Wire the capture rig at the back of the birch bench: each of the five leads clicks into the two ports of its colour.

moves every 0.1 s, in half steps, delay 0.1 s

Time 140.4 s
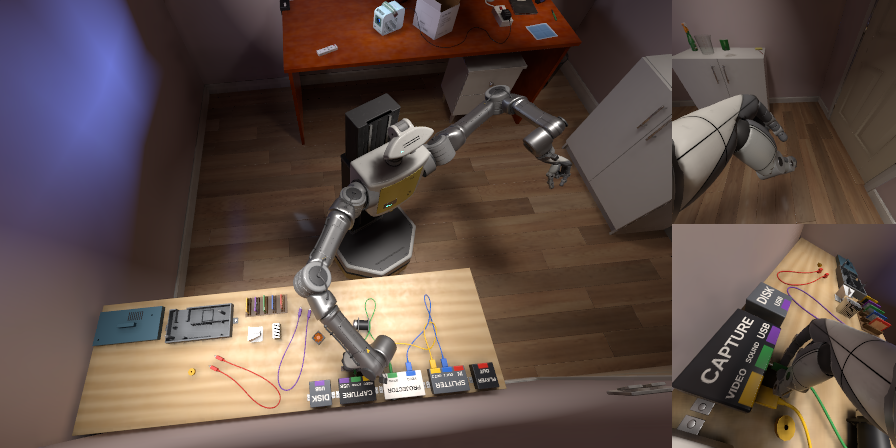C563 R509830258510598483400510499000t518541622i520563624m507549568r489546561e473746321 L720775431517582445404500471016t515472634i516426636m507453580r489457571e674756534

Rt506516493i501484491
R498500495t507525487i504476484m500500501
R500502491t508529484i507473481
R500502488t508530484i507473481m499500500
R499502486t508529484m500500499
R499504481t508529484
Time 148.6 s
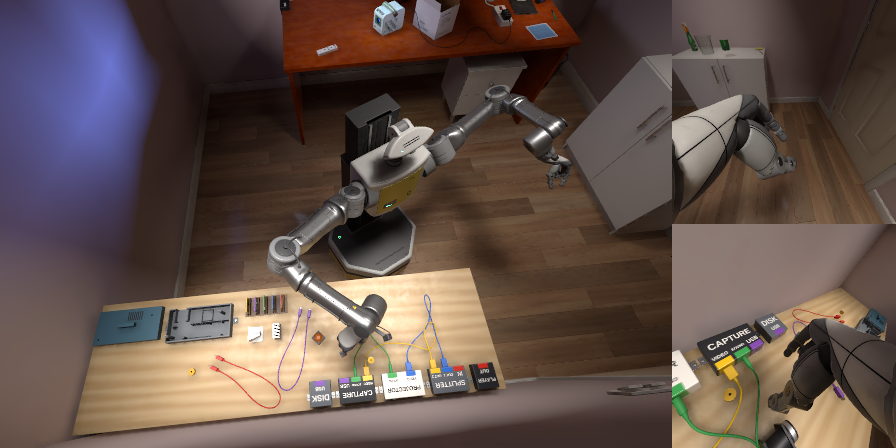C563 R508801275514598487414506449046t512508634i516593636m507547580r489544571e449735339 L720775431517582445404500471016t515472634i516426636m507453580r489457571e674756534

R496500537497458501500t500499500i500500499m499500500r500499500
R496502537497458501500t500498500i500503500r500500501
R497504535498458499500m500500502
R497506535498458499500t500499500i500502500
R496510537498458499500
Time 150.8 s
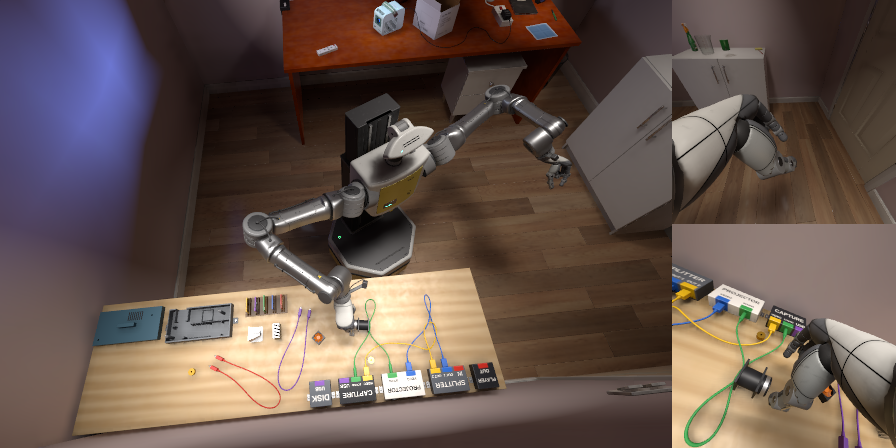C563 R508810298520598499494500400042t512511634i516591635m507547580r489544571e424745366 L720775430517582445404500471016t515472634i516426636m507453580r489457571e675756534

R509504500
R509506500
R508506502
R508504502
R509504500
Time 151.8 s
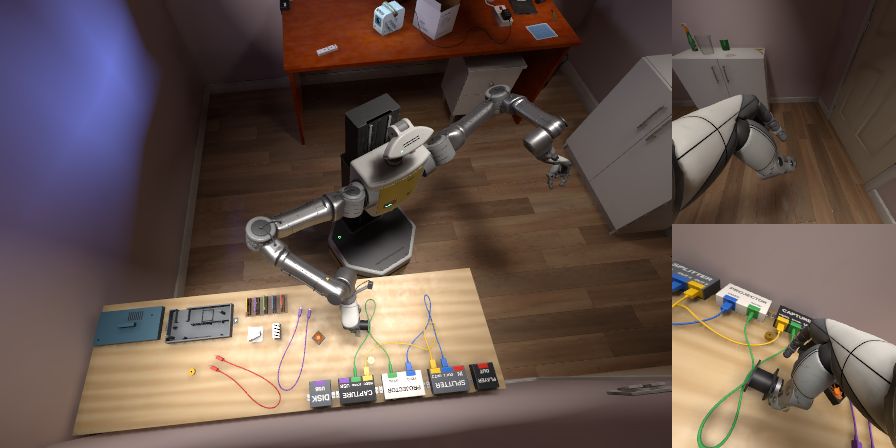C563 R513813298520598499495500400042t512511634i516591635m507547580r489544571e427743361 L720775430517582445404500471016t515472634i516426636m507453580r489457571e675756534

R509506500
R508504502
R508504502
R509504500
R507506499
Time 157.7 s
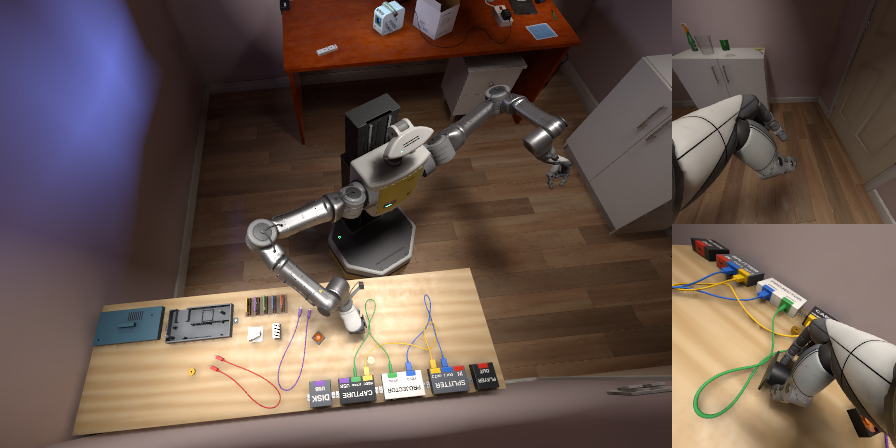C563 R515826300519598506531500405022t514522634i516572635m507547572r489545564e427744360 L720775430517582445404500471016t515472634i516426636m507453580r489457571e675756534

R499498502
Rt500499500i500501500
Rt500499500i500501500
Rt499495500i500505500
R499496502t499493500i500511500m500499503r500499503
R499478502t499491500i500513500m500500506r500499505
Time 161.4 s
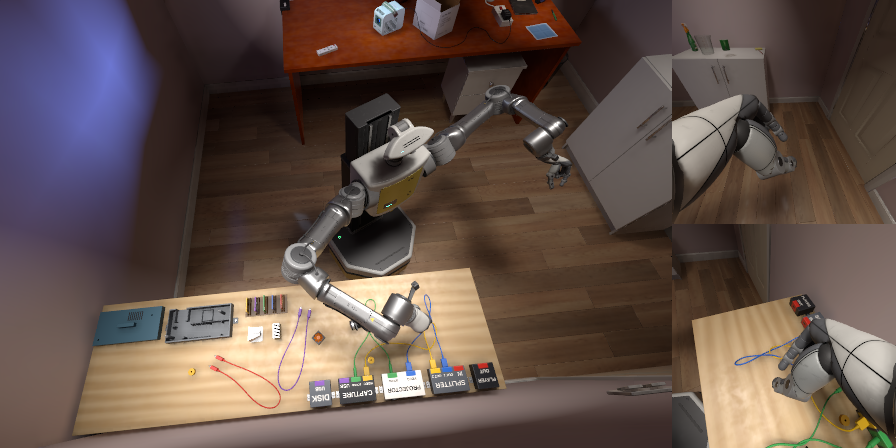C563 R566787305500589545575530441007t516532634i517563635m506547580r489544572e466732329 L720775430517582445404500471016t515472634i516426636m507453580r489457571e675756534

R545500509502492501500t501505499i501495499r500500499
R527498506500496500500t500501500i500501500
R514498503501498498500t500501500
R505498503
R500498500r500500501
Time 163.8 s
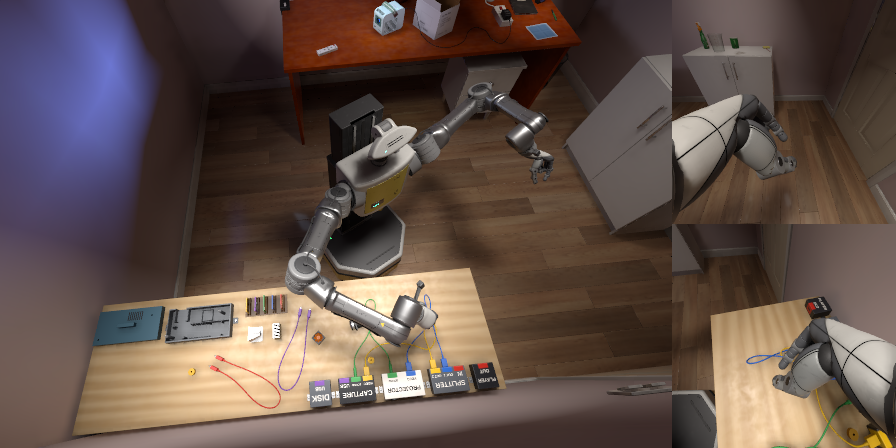C563 R566788309494588548581533451004t516536634i517565635m506547580r489544572e465732322 L703775438519582446406500467016t515472634i516426636m507453580r489457571e653756540

B469453519
B467450521
B465446522
B464444522
B462441523
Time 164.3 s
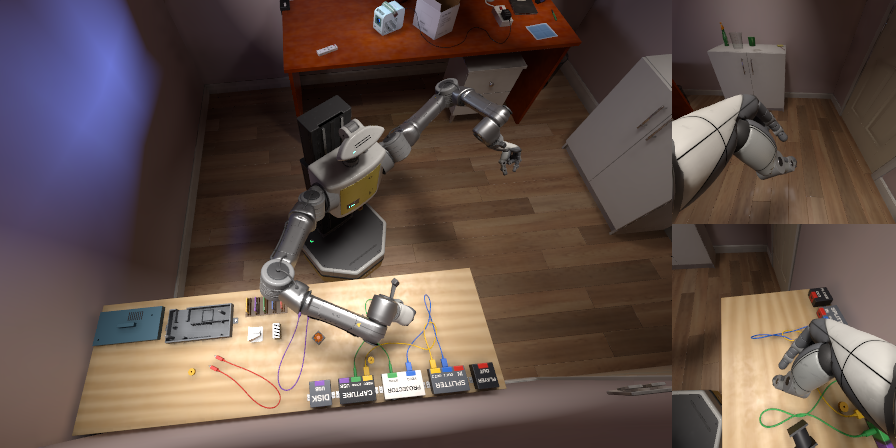C563 R548787311490588547584533456004t516536634i517565635m506547580r489544572e445732317 L677775449522582447408500461016t515472634i516426636m507453580r489457571e616756548

B461440524
B461439525
B461438525
B460438525
B460438525
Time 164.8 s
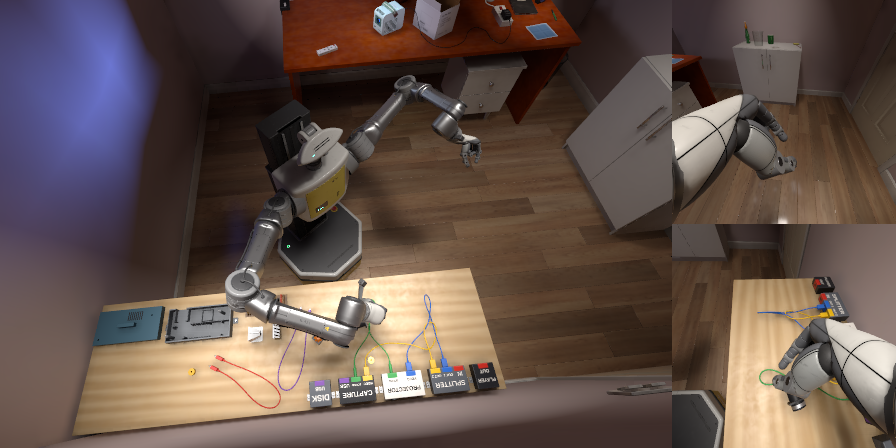C563 R521787311486588546588533465004t516536634i517565635m506547580r489544572e419732308 L635775462527582450412500452016t515472634i516426636m507453580r489457571e569756553

B461439525
B462440524
B463442523
B464445522
B466448521
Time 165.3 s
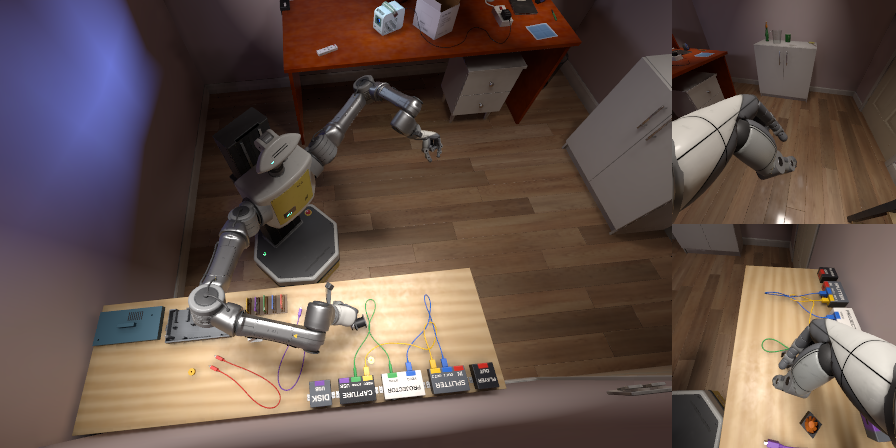C563 R498787310482588545590533472004t516536634i517565635m506547580r489544572e395732296 L599775469532582452417500445016t515472634i516426636m507453580r489457571e522756555

B468451520
B470454519
B473458517
B476463515
B479468513
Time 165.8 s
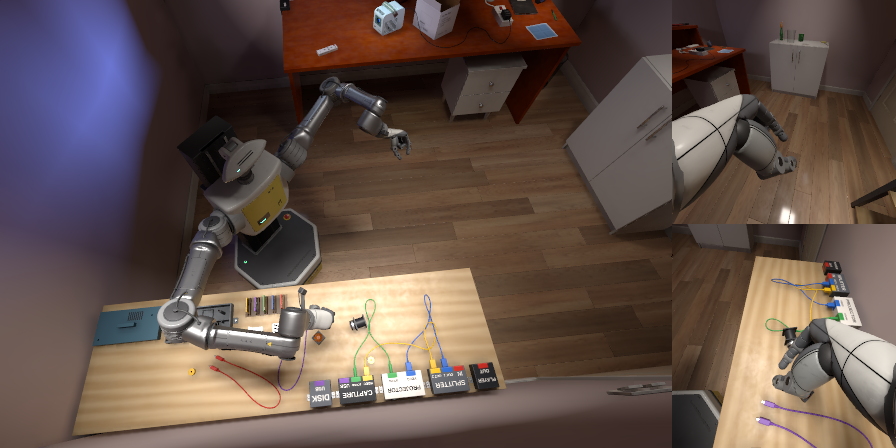C563 R475787306479588543592532480004t516536634i517565635m506547580r489544572e376732286 L564775473535582455422500438016t515472634i516426636m507453580r489457571e484756553

B482473511
B485478509
B489483507
B492489505
B496494502
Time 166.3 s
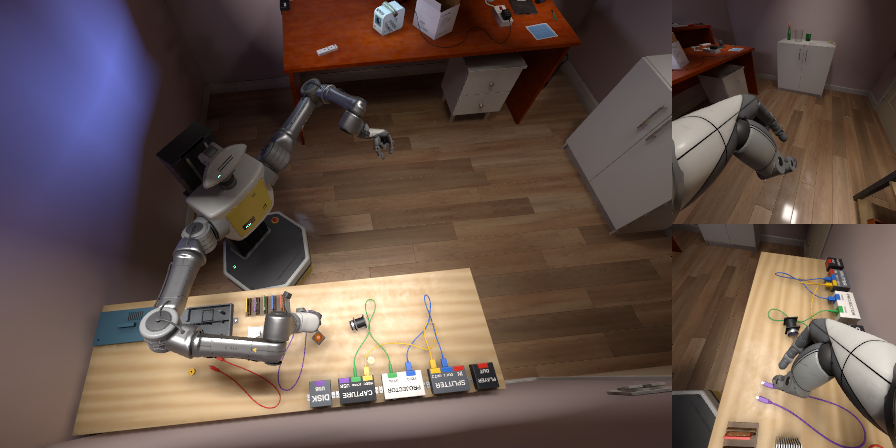C563 R465787304477588542593532483004t516536634i517565635m506547580r489544572e367732280 L547775474537582456424500435016t515472634i516426636m507453580r489457571e464756551

hold
hold
hold
hold
hold
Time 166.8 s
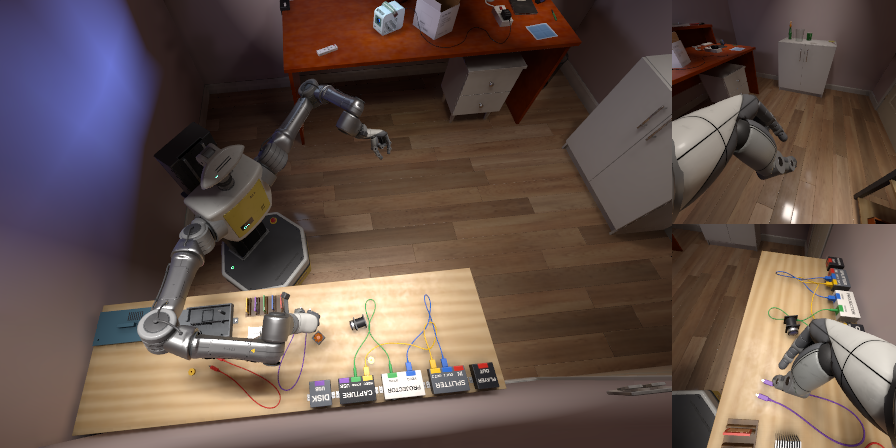C563 R464788304477588542593533484004t516536634i517565635m506547580r489544572e366732279 L545775474537582456424500435016t515472634i516426636m507453580r489457571e462756551

hold
hold
R497514501
R497534501
R496554500
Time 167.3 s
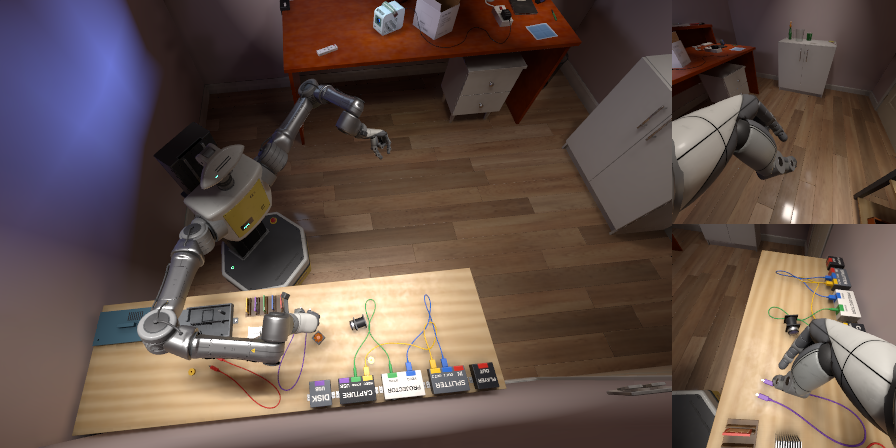C563 R464789304477588542593532484004t516536634i517565635m506547580r489544572e365733279 L545775474537582456424500435016t515472634i516426636m507453580r489457571e461756551

R496570500
R495584502e508530490
R495590502e512532491
R495582502e512532491
R495570502e511530492
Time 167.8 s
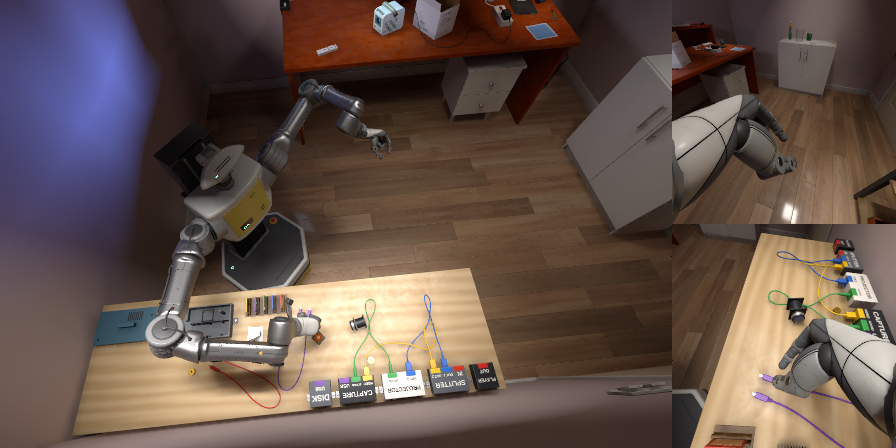C563 R463808304476588542593533484004t516536634i517565635m506547580r489544572e367740277 L545775474537582456424500435016t515472634i516426636m507453580r489457571e461756551

R497552501e510524494
R497536501e509518496
R497522501e504510497
R497512501
R498504499500498500500
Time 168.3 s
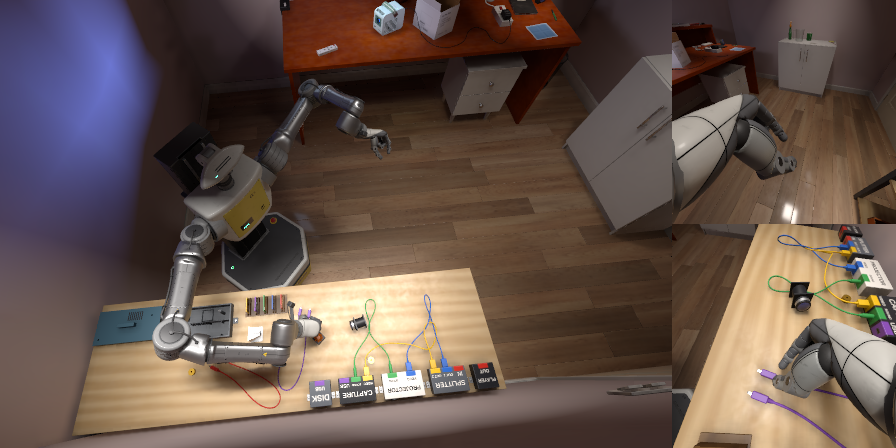C563 R463822304477588542593533484004t516536634i517565635m506547580r489544572e368745275 L545775474537582456424500435016t515472634i516426636m507453580r489457571e461756551

hold
hold
R497498501
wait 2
R504508509499506497500
R508518518500512496500
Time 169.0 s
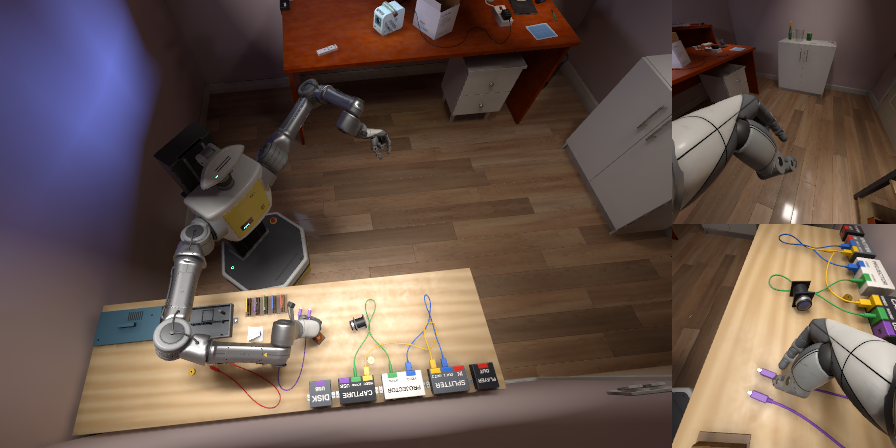C563 R463822304476588542593533485004t516536634i517565635m506547580r489544572e369746275 L545775474537582456424500435016t515472634i516426636m507453580r489457571e461756551

R510524519500510496500
R508524514
R503522506
R499518502
R492510502
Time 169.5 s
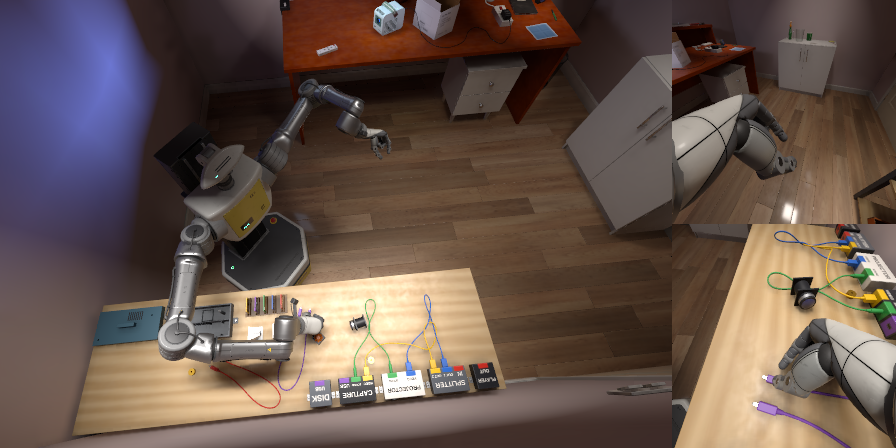C563 R465828308481588543593531479004t516536634i517565635m506547580r489544572e371747275 L545775474537582456424500435016t515472634i516426636m507453580r489457571e461756551

R486502501
R483504502t500499500
R482504504
R485506503t500498501
R487508502
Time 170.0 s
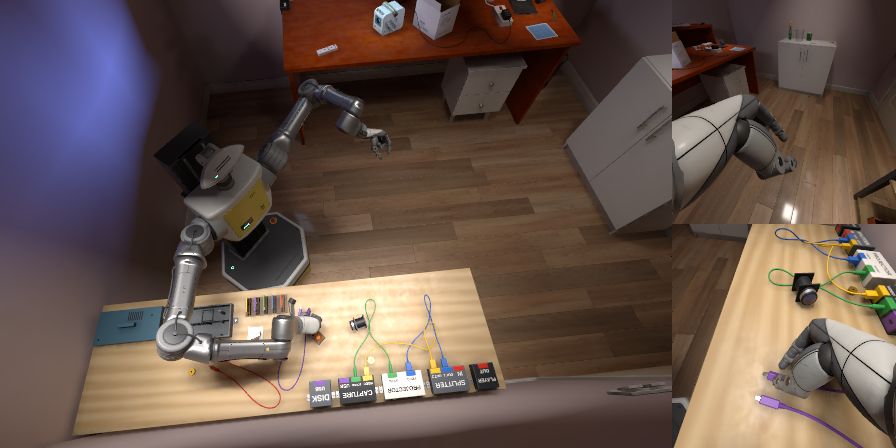C563 R463829309481588543593530479004t516536634i517565635m506547580r489544572e369748275 L545775474537582456424500435016t515472634i516426636m507453580r489457571e461756551

R487506502498500495500
R486504501496500486500
R486502501495500479500t501503499e467498498
R486502504494500474500
R487502502493500471500t501503499i500500501
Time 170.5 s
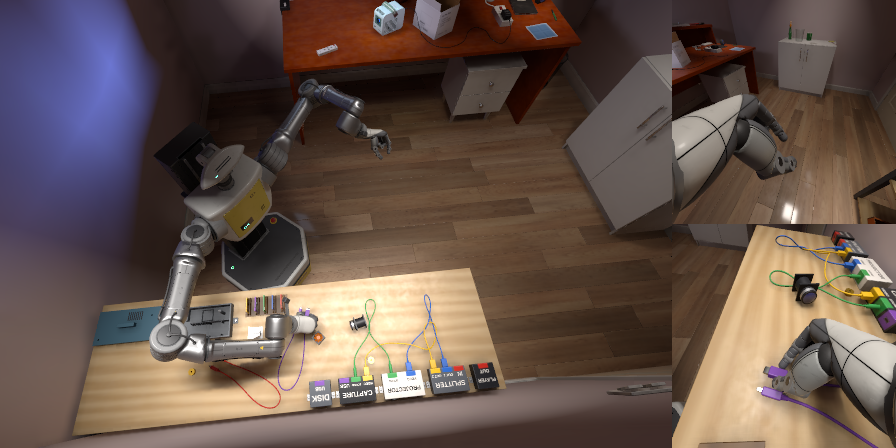C563 R460831309489590541595522478006t516534635i517565635m506547580r489544572e364747274 L545775474537582456424500435016t515472634i516426636m507453580r489457571e461756551

R487502502493500471500i499500501
R490502501496500482500t501505499i500498499r500500499
R495502502499500493500t500506499i500496498m500500497r500500497
Rt500503499i500497498
Rt500504499i501496499m501500496r500500497
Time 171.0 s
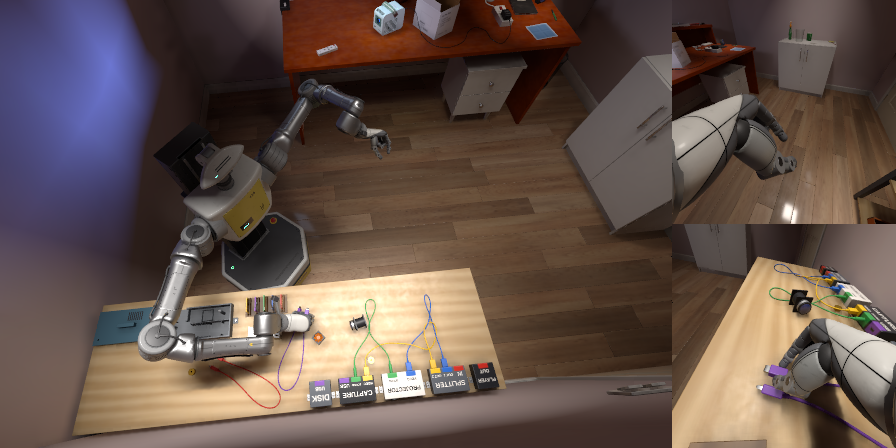C563 R459831309507593537597502478004t516536634i517566635m506547579r489544571e356748274 L545775474537582456424500435016t515472634i516426636m507453580r489457571e461756551

Ri501495499m500500497r500500497
Rt500505499m500500497r500500497
Rt500505499m500500497r500501497
Rt500507498i501493498
Rt501515495i502485495m500500498
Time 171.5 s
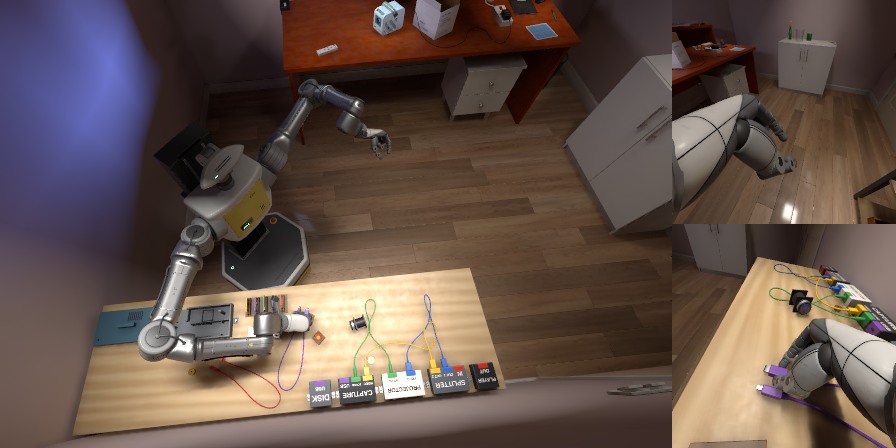C563 R459831309506593537597502478004t516536634i517566635m507547575r489544566e356748274 L545775474537582456424500435016t515472634i516426636m507453580r489457571e462756551

Rt502523491i504477490m500501498r500501498
Rt501521493i503480492m500500497r500501497
Rt501513496i502487495m500500497
R498494499t500509497i501490497m500500497r500501498
R497486501t500510497m500501498r500501498
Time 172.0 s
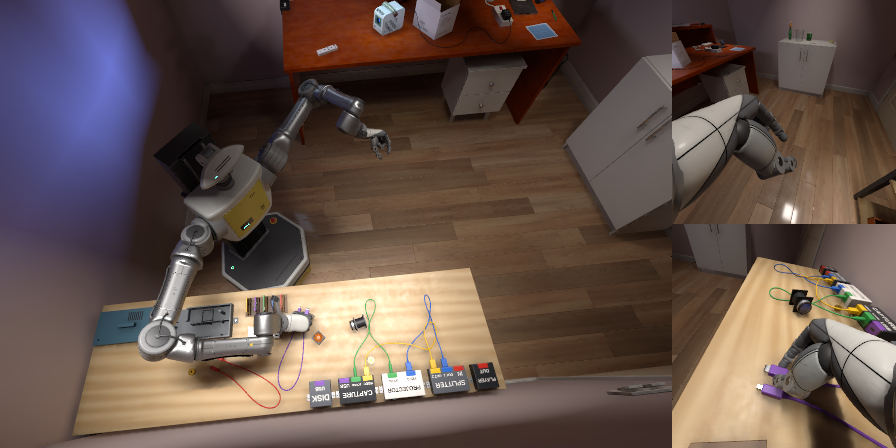C563 R459832309506593537597502478003t516537634i517565635m507548570r489546562e356748274 L545775474537582456424500435016t515472634i516426636m507453580r489457571e462756551

R497470501t500510497
R496454498t500510497m500501499
R493432496503504499500t500510497
R490412492505506498500t500510497e466468511
R488388489511510497500t500510497
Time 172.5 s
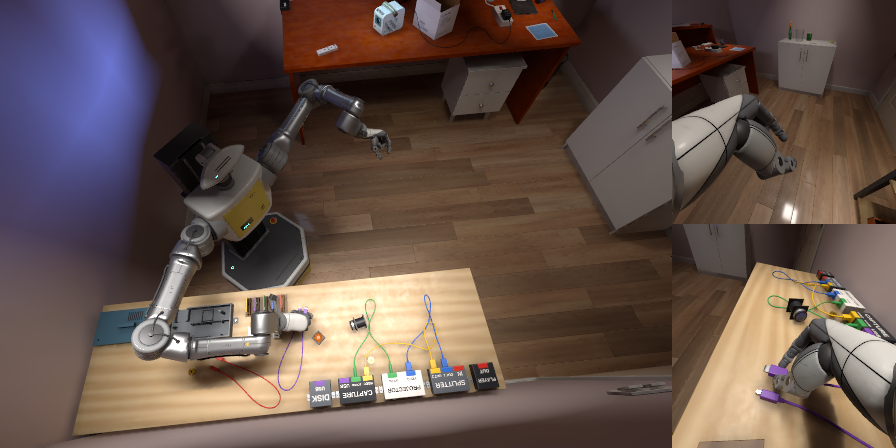C563 R458822309507592537597502476004t516537634i517565635m507549568r489547560e352745275 L545775474537582456424500435016t515472634i516426636m507453580r489457571e461756551

R485374485516512495500t501513496i502487495
R484368484520514493500t501515495i502484494
R485368485520514493500t501518494i502482493
R489368487523516492500t501520493i503480492e461480517
R490370492524516490500t502523492i504478491e468478517
